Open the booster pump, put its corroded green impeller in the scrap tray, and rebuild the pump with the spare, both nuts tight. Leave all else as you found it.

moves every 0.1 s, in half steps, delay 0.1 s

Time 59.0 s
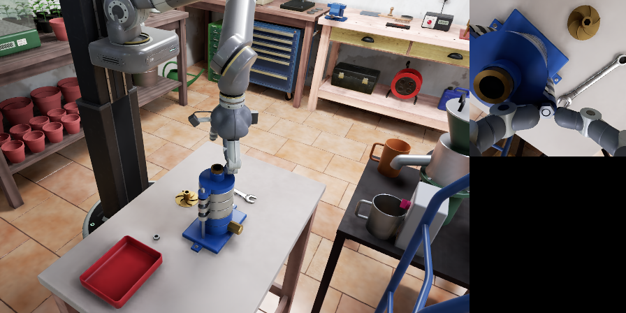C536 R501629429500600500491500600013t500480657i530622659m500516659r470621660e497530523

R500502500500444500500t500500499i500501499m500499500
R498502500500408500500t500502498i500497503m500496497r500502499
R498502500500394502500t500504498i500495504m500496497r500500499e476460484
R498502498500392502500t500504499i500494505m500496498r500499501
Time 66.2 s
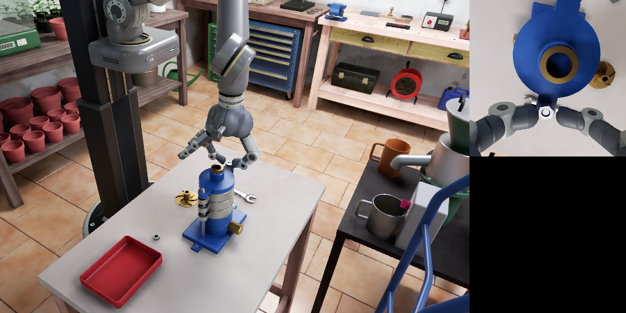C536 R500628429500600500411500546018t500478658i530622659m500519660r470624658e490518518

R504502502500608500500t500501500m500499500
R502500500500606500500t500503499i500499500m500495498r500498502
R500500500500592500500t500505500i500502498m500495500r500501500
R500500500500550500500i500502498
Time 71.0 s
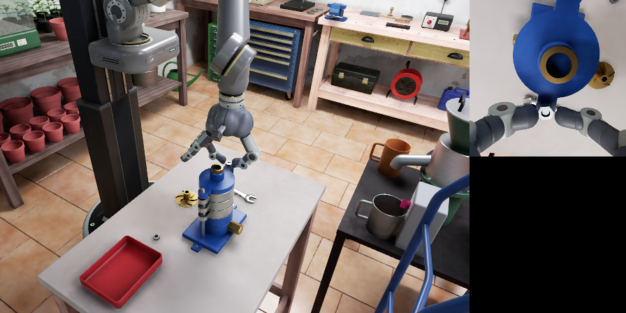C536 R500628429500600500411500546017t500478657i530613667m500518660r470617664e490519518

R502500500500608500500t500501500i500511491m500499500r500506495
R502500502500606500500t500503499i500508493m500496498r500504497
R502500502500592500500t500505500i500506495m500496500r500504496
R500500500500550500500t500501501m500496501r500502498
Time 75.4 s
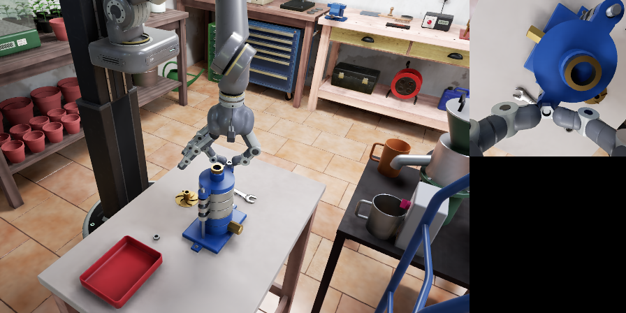C536 R501628429500600500400500492012t500481658i530618662m500515660r470617663e485513515

R500502500500448500500t500501500i500501499m500499500r500501500
R498502500500496500500t500499500i500501499m500501500
R498504500500552500500t500497500i500500499m500503500
R498504500500594500500
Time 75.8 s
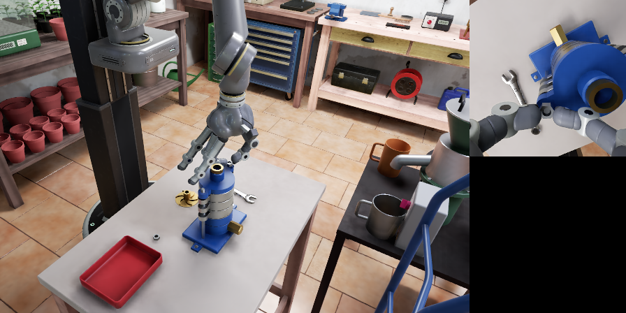C536 R501628429500600500412500453012t500481658i530614666m500516660r470618663e481509512

R500502502500608500500i500500499m500502500e538538526
R500500502500610500500i500500499
R500500502500608500500i500510492m500501500r500502498
R502500500500608500500i500512490r500503497
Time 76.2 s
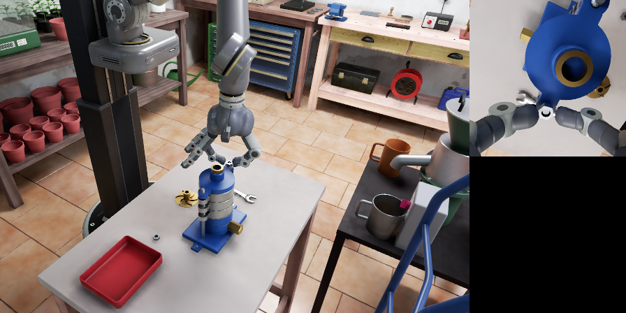C536 R500628429500600500404500527017t500478658i530608670m500518660r470618663e488517517

R502500500500608500500
R502500500500608500500t500501500i500513489m500499500r500506495
R500500500500608500500t500504499i500510492m500495498r500502498
R500500500500592500500t500505500i500510491m500495500r500503497
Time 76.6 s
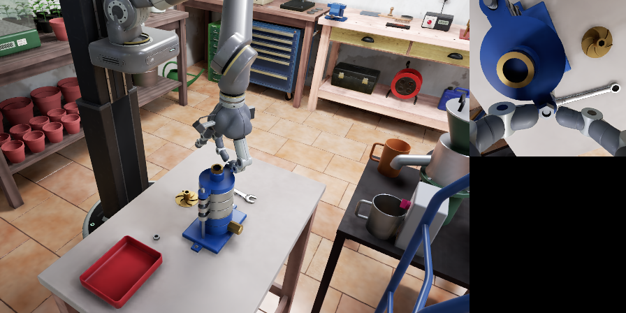C536 R501628429500600500455500589018t500478658i530615665m500519660r470621660e495526522

R500500500500550500500t500505500
R500502500500498500500t500500499i500504496m500499500
R500504502500444500500t500501499i500502498m500496498r500498502
R500504502500408500500i500501499r500496503e482464490
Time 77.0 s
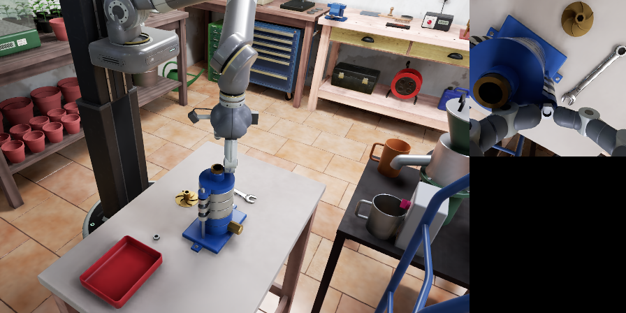C536 R501628429500600500492500600012t500481658i530620661m500516660r470624657e497531523

R500502500500394500500t500503499m500496498r500496504
R498502500500392500500i500501499r500495504
R498502500500392500500r500496504
R500502500500392500500r500496503
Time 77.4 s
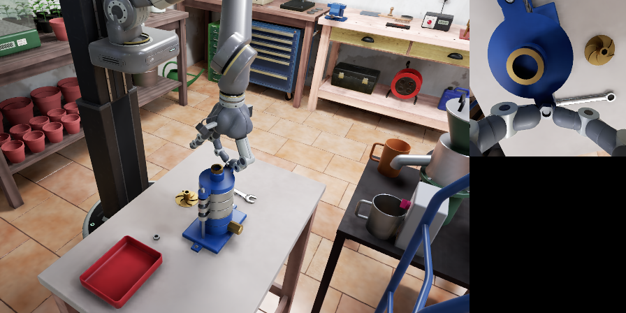C536 R501628429500600500427500568012t500480657i530617663m500515659r470620661e492522520

R500502500500392500500
R500502500500394500500
R500502500500394500500
R500500500500406500500
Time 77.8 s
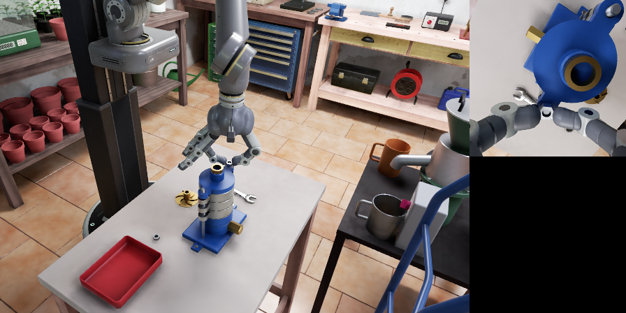C536 R501628429500600500400500493012t500480657i530616664m500515659r470616664e485513515

R500496500500444500500
R498492500500482500500
R500494500t500503499i500503498m500495498r500499501
Rt500503499i500502498r500498502
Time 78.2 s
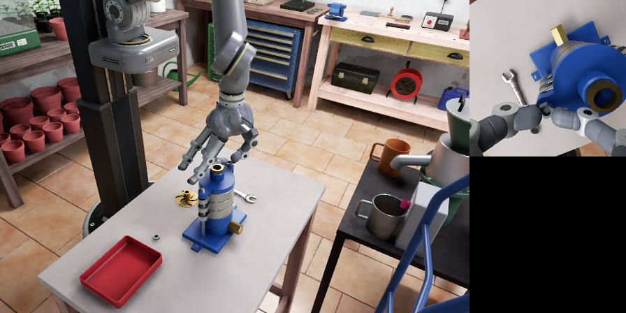C536 R501627429500600500414500450010t500481657i530616664m500514659r470616664e481509512

Rt500504498i500501499m500495498r500497502
Rt500505498m500494498r500496503
R500496500i500496503m500493497
R500490500t500506497i500495504m500492496r500496502
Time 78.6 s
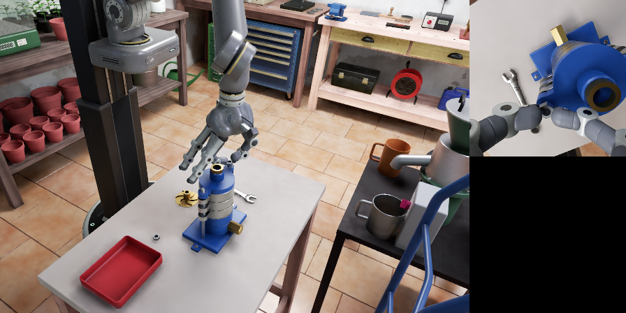C536 R501627429500600500413500450009t500482657i530618663m500514659r470613666e481509512

R500480500500502500500m500490495r500497502
R498464502500508500500t500507497i500496502r500496502
R496452504500516500500t500507496i500498501m500489494r500497502
R496440508500522500500t500508496i500498501m500488494r500496502
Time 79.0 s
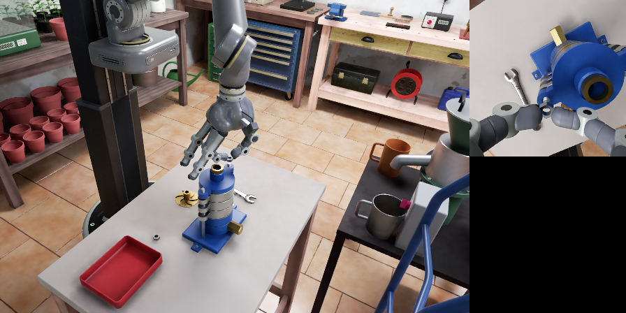C536 R501622429500600500412500453009t500482658i530612667m500514659r470609668e480507514

R494440512500522500500t500509495i500494503r500497502e496478528
R488458518502518502500i500494504m500486493r500496502
R486484524502516502500t500510495i500493504
R482512528500518500500t500510494i500495503m500485492r500496502
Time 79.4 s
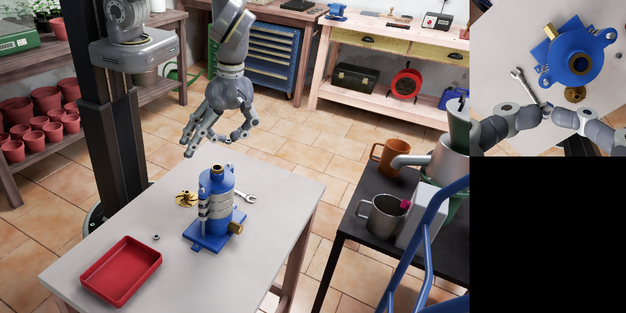C536 R499611431500600500406500467009t500482658i530607670m500514659r470605671e478502519

R480536532500520500500t500511494i500495503m500484491r500497502
R476562538500526500500i500496502r500496502
R474582540500534500500t500512493i500496502m500483490r500496502
R474590540500536500500
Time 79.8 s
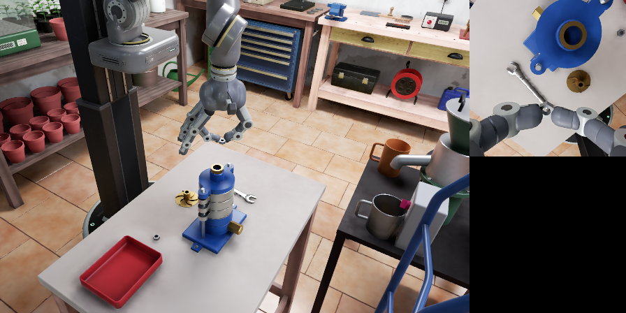C536 R495618438500600500402500483009t500482659i530601673m500514660r470601673e480501524

R476594538500536500500t500513492i500496502m500481489r500497502
R478596536500538500500
R480598534500536502500i500496502r500497502
R480598532500536500500
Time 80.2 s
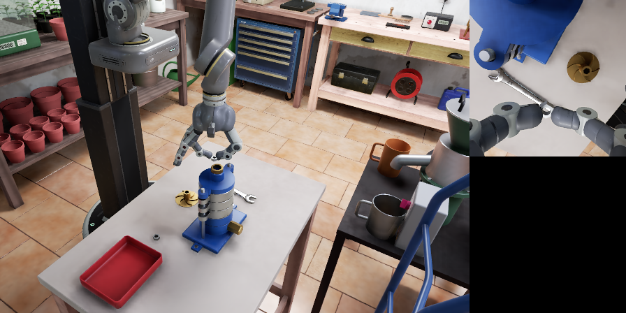C536 R489639447500600500401500511009t500482659i530597675m500514660r470598675e486509525

R482596528500536500500
R484594526498536500500
R486586522498532500500
R490566516500524500500
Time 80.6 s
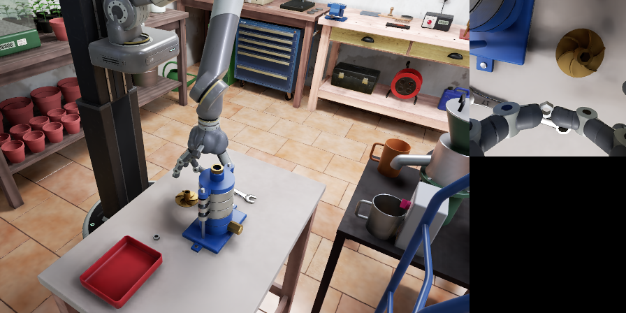C536 R485660453500600500408500538009t500482659i530595676m500514660r470596676e493522523

R494544508500514500500
R498528502
R500518502t500509495m500488493r500499500
Rt500502499m500497499
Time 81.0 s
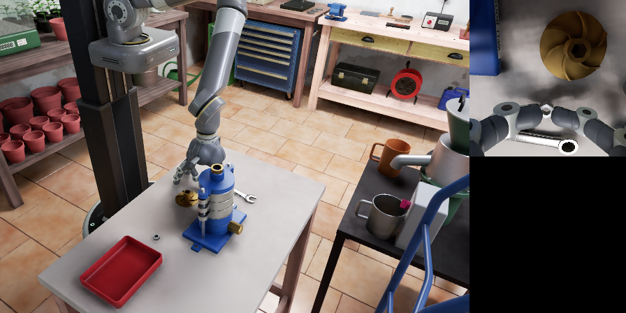C536 R484670455499600500413499549009t500482659i530596676m500514660r470597676e496529521

R500514502498500494500t500499500m500501500r500499501
Rt500497500m500503500
R498512504t500496500m500504500
Rt500494500i500503499m500506500r500502499
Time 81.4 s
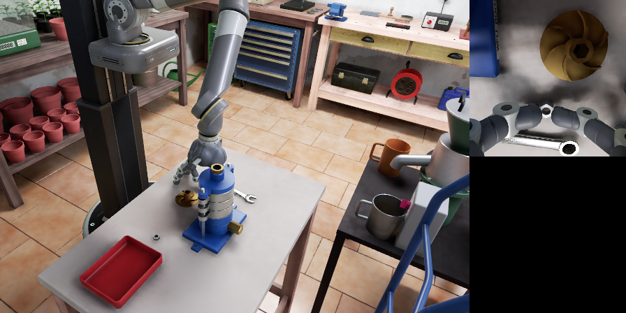C536 R484671455496600501413496549010t500481659i530596676m500514660r470597675e497531522

Rt500493499i500515491m500508500r500513492
Ri500516491r500516491
Ri500527481r500524483
R500502500t500499500i500522483r500519485
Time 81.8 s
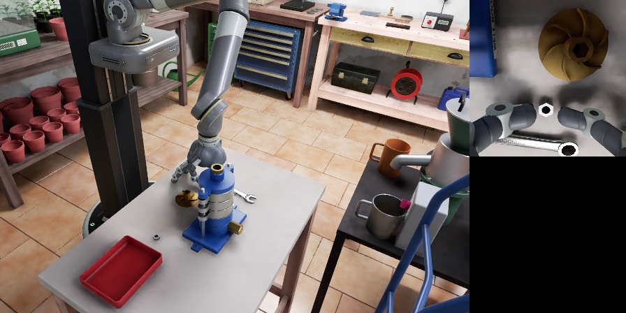C536 R484672455497600502413497549024t500475658i530607670m500522660r470608670e497531521

Ri500516486r500517485
Ri500503497r500506495
R502496500i500499501r500500501
R500488500
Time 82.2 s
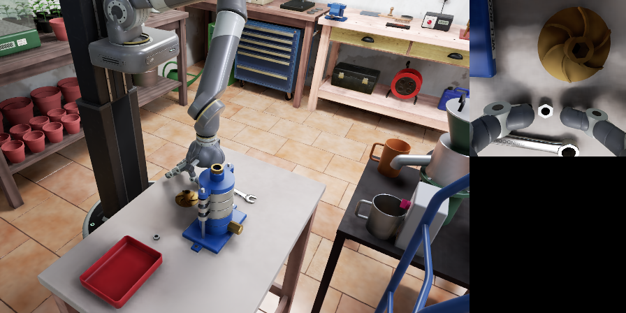C536 R484673455500600500413500549027t500474658i530626655m500524660r470629653e496530521

R500476500i500501499
R500458500i500500499
R500444500
R500438500i500502498e492464526
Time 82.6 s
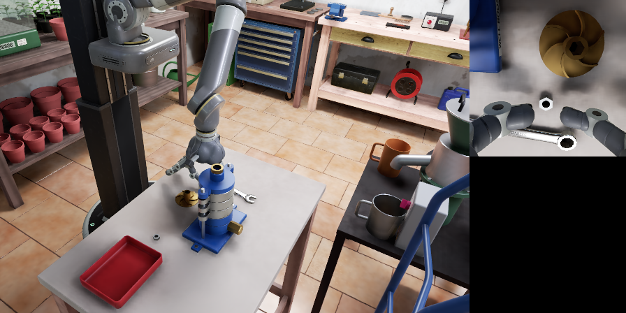C536 R484667455500600500413500549027t500474658i530624658m500524660r470625657e495526522

R500444500
R500460500
R500476498
hold
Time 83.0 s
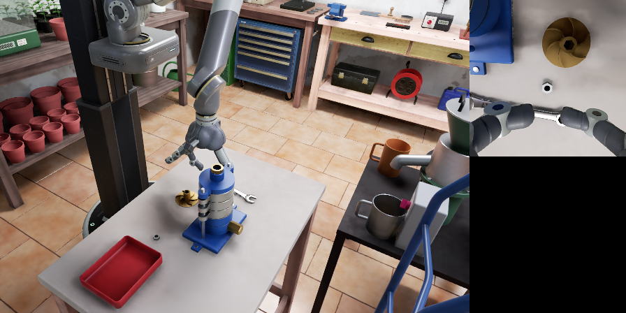C536 R484655455500600500413501549027t500474658i530623659m500524660r470625657e493519527

R500498500
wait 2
Rt500499501m500501501
Rt500490510m500511510
Rt500469520m500534519
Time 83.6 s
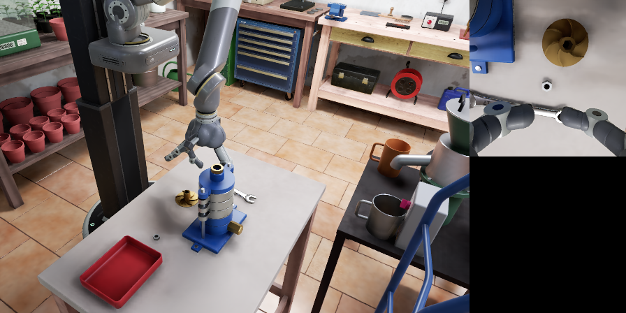C536 R484654455500600500413500549027t500474658i530623658m500524660r470625657e493518527

Rt500449519i500502498m500551518
Rt500448510m500554508
Rt500463501
Rt500479496m500518497
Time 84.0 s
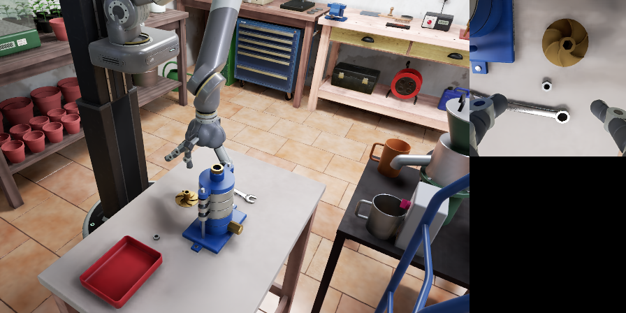C536 R484654455500600500413500549120t500430680i530623658m500573681r470625657e493518527

Rt500490497
hold
R500496500t500503499i500502498m500495500
R500484500t500511499m500488500
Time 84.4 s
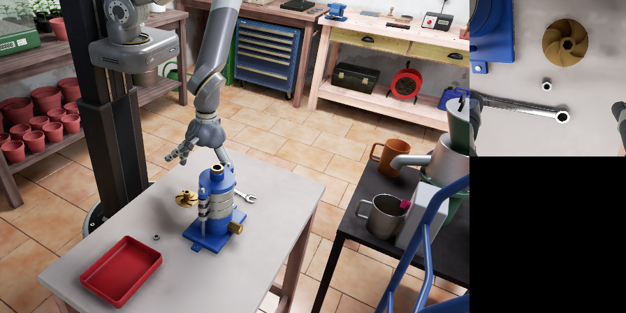C536 R484654455500600500413500549153t500409676i530623659m500590678r470625657e493518527

R500466498m500488500
R500438496t500510499m500489499
R502414494t500508500m500489500
R504400488t500507500m500489500
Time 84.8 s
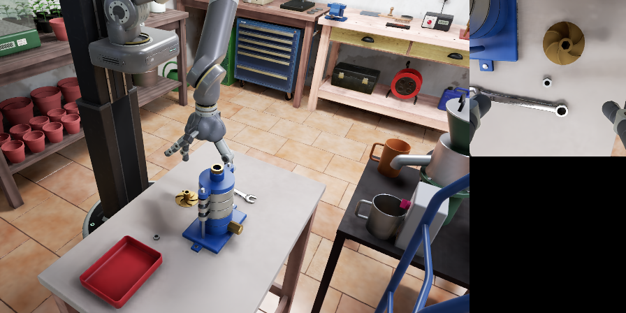C536 R484646455500600500413500549133t500420676i530622659m500576678r470625657e491513530

R506396480t500506500m500488500
R508396468t500507500m500489500
R510402458t500507500m500489500
R514412444t500508500m500488500
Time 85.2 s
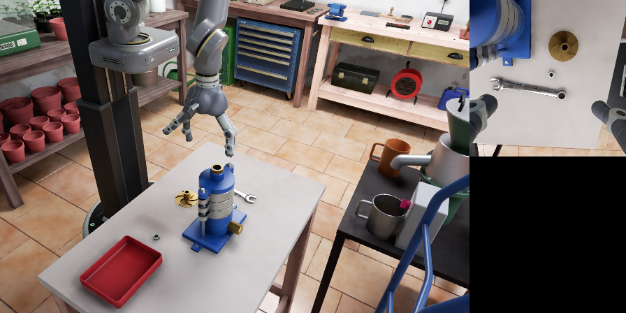C536 R485624451501600500413501549112t500428676i530622659m500563678r470625657e484502535

R516426428t500509500m500488500
R518450414t500509500m500488500
R522476406t500509500m500488500
R522504406t500509500m500488500
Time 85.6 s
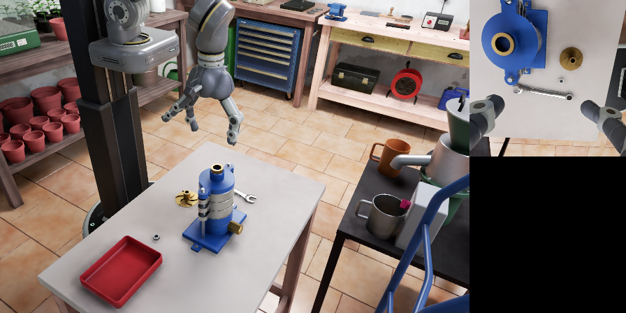C536 R488608436500600500413500549089t500437676i530622659m500549678r470625657e482502527

R520528414t500509500m500489500
R514544436t500509500m500495500
R510550460t500510500m500496500
R506548484t500511500
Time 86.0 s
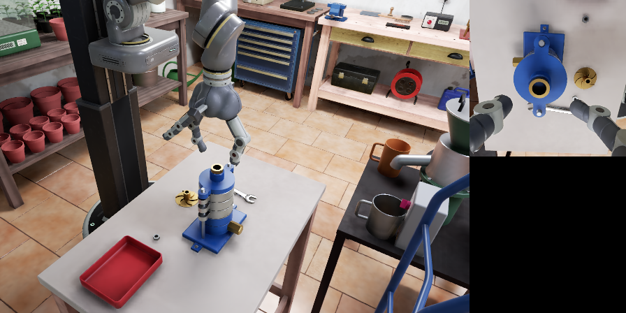C536 R492612418499600501413499549067t500446676i530622659m500537678r470625657e483513511

R502544496t500512500m500498500
R500538502t500512500
R500528500t500504499i500502498m500491498r500499501
R500514500t500502500i500503497m500499500r500500501
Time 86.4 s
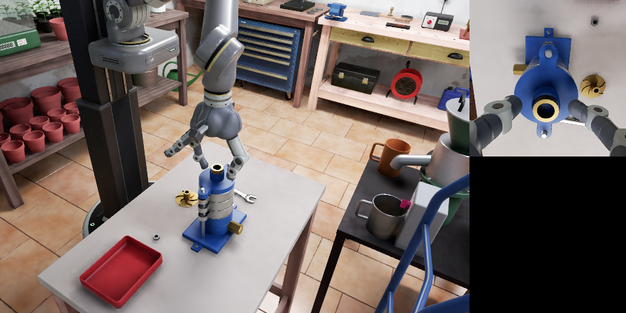C536 R493622416500600500413500549053t500458676i530622659m500535678r470625657e485519508

Rt500506500m500495500
Rt500505500m500497501
Rt500506500
Rt500506500m500495500r500501499
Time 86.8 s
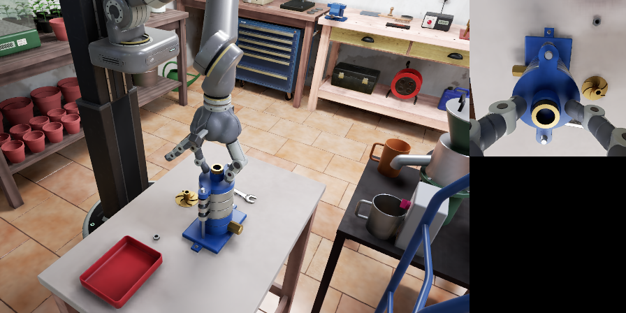C536 R493624416500600500413500549043t500464676i530621660m500530678r470624658e485519508

Rt500506500m500495500
Rt500506500m500495500
Rt500502500m500495500
Rt500507498i500502498m500489497r500500499
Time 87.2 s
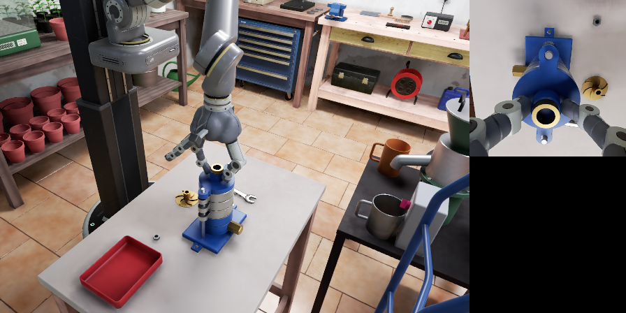C536 R493624416500600500413500549033t500469676i530621660m500525679r470623658e485519508

Rt500516494i500499501m500477490r500497503
Rt500524491i500495504m500466484r500493506
Ri500492506r500492506
Rt500524491i500492506m500466484r500491507
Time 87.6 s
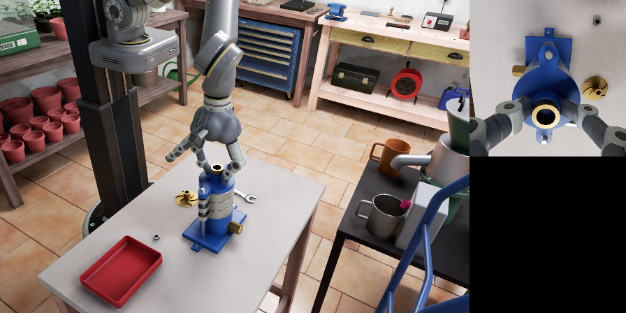C536 R493624416500600500413500549029t500471676i530618663m500523678r470618663e485519508

Ri500492506r500493505
Ri500492505r500493505
Rr500496503
Ri500497502r500496502
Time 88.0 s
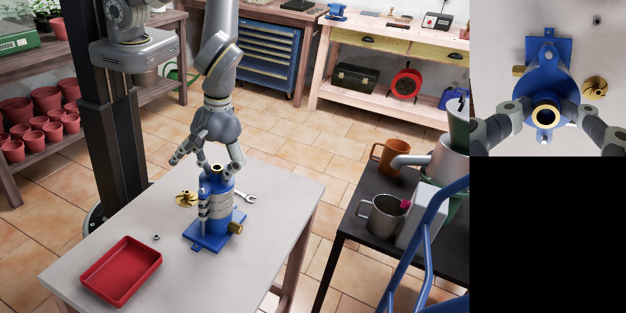C536 R493624416500600500413500549029t500471676i530608670m500523678r470609669e485519508

Ri500495503r500499500
hold
Ri500497501
Ri500498501
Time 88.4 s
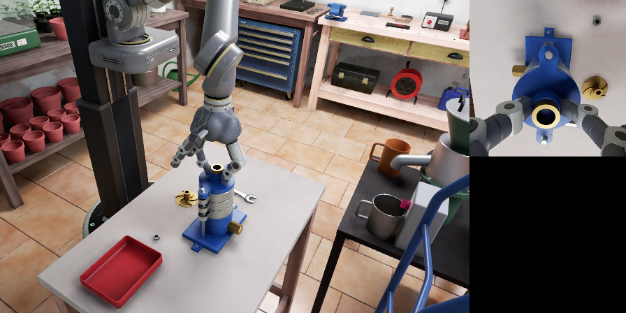C536 R493624416500600500413500549029t500471676i530602673m500523678r470602674e485519508

Ri500498501
Ri500496502
hold
hold
hold
Ri500498501
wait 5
R500496500
hold
hold
R500484500
R500470500
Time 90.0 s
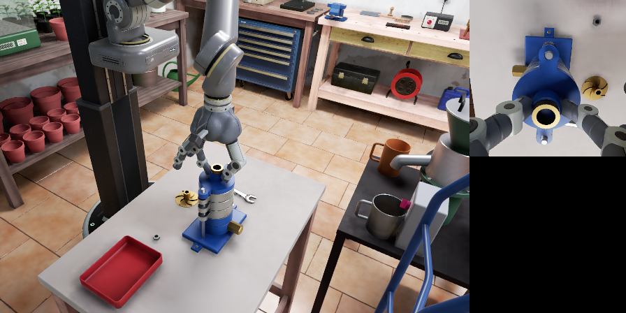C536 R493624416500600500413500549029t500471676i530597676m500523678r470602674e485519508

R502452502
R506436504500502500500
R524432508500506500500
R544436512500508500500
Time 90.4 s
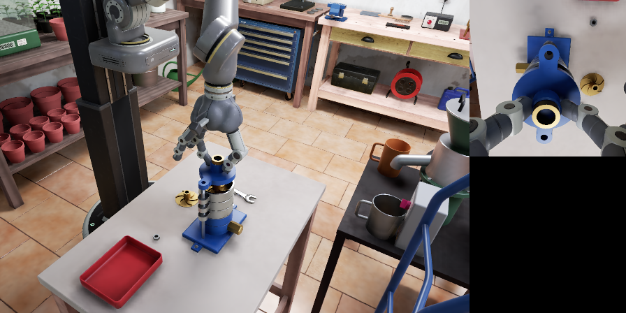C536 R494615416500600500413500550029t500471676i530597676m500523678r470602674e483515509

R568448518500510500500
R584460524500510500500
R586486526500510500500
R582510524500510500500
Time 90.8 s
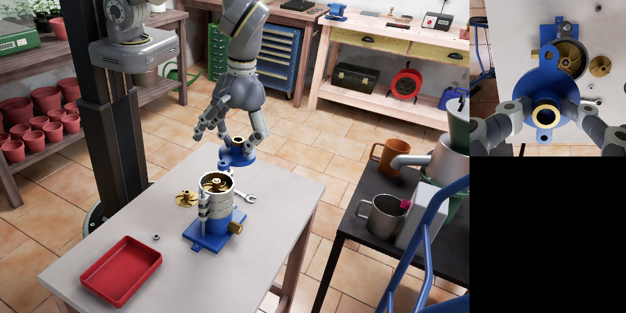C536 R507604420500600500417500556029t500471676i530597676m500523678r470602674e485514514

R574538520500510500500
R566560518500510500500
R552580516500510498500
R540590512500510498500
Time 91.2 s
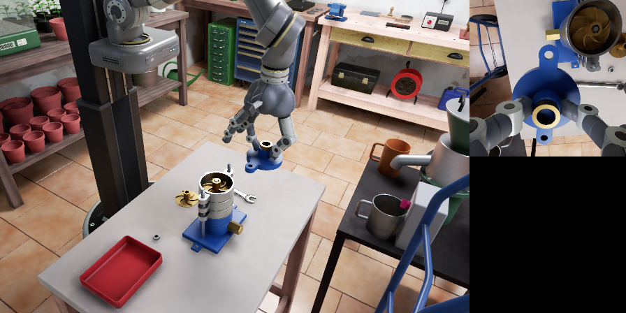C536 R524612424499600500422499562029t500471676i530597676m500523678r470602674e491524515

R530594508500510498500
R522596506500510498500e520564498
R514598504498508498500
R510598504498506498500
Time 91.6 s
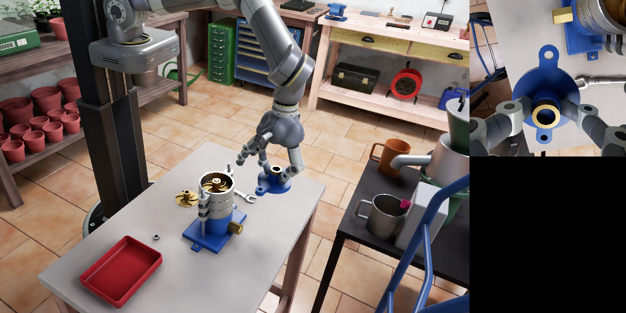C536 R532634426500600501427499568029t500471676i530597676m500523678r470602674e496538514

R506596502
R502590500
R502570502
R502544502
